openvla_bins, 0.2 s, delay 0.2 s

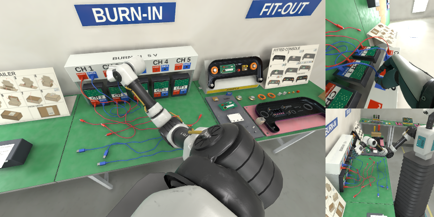R -247 -161 717, -16 -8 98, -98 14 -14, 2, tips 15 35 124, 16 60 125, 7 45 63, -10 43 56, -22 42 51. Base. Head -49 49. Camera 688, 2 -65 -76

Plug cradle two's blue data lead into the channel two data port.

128 128 128 128 128 128 0 127 121 131 126 135 132 128 128 128 128 128 128 128 128 128 128 128 128 128 128
